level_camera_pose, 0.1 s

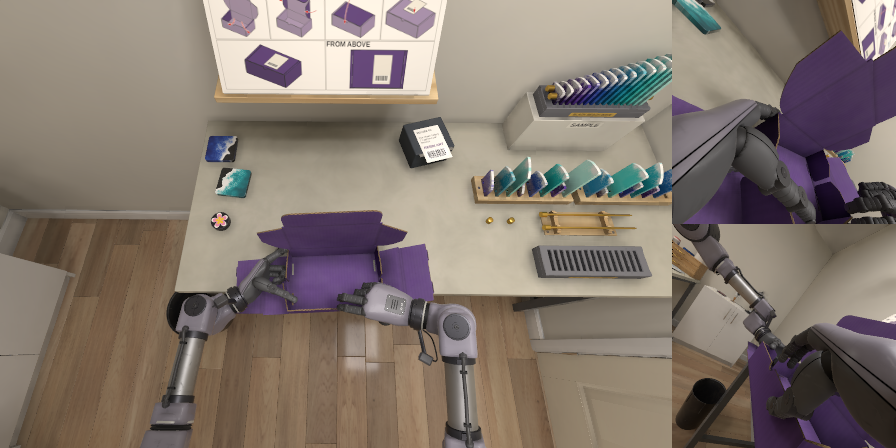R 40 735 76, -57 81 15, -78 -59 22, 52, tips 14 13 124, 24 80 125, 5 80 125, -11 40 66, -27 38 59. L -100 754 161, 100 4 -1, 0 -19 -98, 96, tips 17 19 120, 28 -126 114, 5 -134 117, -11 -40 66, -27 -37 59. Base. Head 0 69. Camera 1661, 0 93 36, 100 0 0
R510684269443581515422441522052t500500500i500500500m500500500r500500500l500500500 L475688290600504499500481402096t500500500i500500500m500500500r500500500l500500500 B500500500 E500500

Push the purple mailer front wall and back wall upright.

R510684269443581515422441521052t499500500l500500501 L475691289600500497497481402096t494503498i500496497m500495497
